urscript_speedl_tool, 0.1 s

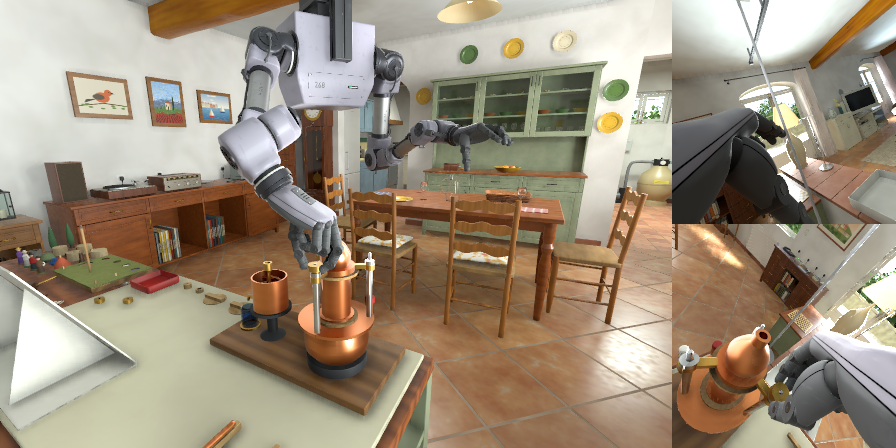R -39 203 533, -1 100 0, 98 1 -21, 22, tips 15 28 125, 22 65 126, 5 64 126, -11 40 66, -27 38 59. L 406 41 922, 9 71 -70, -47 65 59, 96, tips 15 12 123, 26 -105 124, 5 -106 125, -16 -106 122, -40 -102 103. Base. Camera 467, 0 25 97, 100 1 0

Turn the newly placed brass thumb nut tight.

speedl(in_tool([-0.007, 0.000, -0.002, -0.05, 0.10, 2.17]), a=5) # right
rq_move(237) # right
set_thumb([-0.003, 0.038, 0.002]) # right
set_index([0.000, -0.031, 0.002]) # right
set_middle([0.000, 0.037, 0.000]) # right
set_ring([0.000, 0.000, 0.000]) # right
set_little([0.000, 0.000, 0.000]) # right
speedl(in_tool([0.000, 0.000, 0.000, 0.00, 0.00, 0.00]), a=5) # left
rq_move(0) # left
set_thumb([0.000, 0.000, 0.000]) # left
set_index([0.000, 0.000, 0.000]) # left
set_middle([0.000, 0.000, 0.000]) # left
set_ring([0.000, 0.000, 0.000]) # left
set_little([0.000, 0.000, 0.000]) # left
set_base([0.000, 0.000, 0.00])
